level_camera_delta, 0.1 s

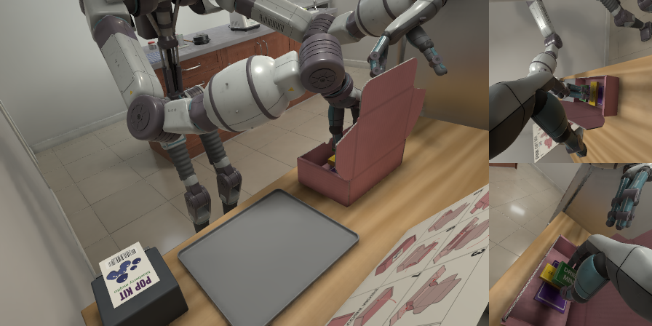R 212 390 643, 5 100 -9, 79 2 61, 50, tips 22 22 153, 30 92 154, 6 92 155. L 356 255 707, 2 78 -62, 100 -2 0, 119, tips 21 14 152, 30 -127 154, 6 -130 154. Base. Camera 1363, -7 54 84, 99 14 0

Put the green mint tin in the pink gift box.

R506528503500500498485t501517498i500489498m500494498 L499500499500500500499t501500500i500498499m500500500 B500500500
